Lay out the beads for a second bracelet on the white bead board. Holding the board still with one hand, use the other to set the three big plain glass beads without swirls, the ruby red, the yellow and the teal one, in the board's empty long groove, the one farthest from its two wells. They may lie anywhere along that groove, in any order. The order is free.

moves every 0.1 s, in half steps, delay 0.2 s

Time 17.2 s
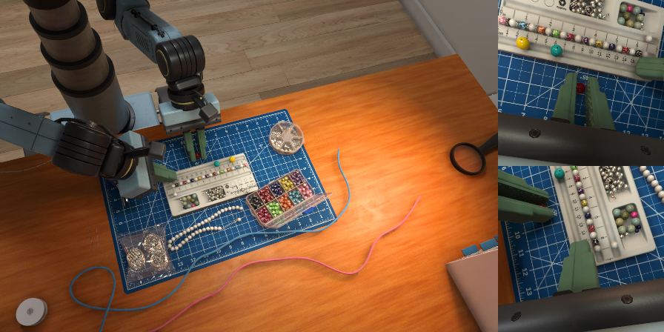C564 R483674322556581516529500404000e384636343 L495675333518586451406500465012e446652420

L513488466501510502500
L512504471500508500500
L508514482500506500500
L503514492
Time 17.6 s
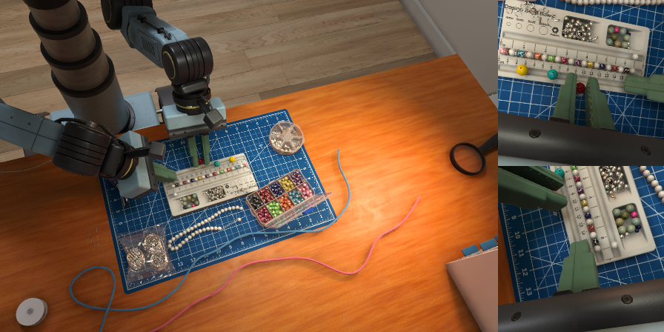C564 R483674322556581516529500404000e384636343 L497671327515586451404500471012e450652413

L500510497
hold
hold
hold
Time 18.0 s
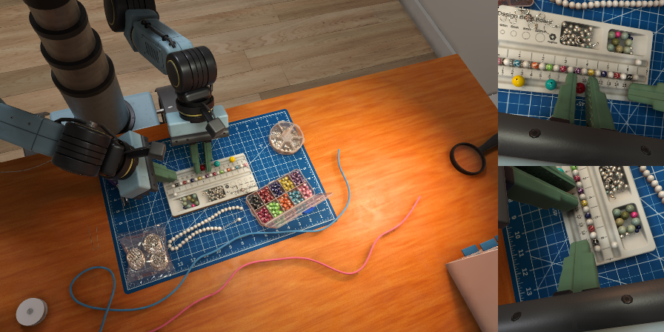C564 R483674322556581516529500404000e384636343 L498673325514586451404500473012e452652412

hold
hold
hold
hold
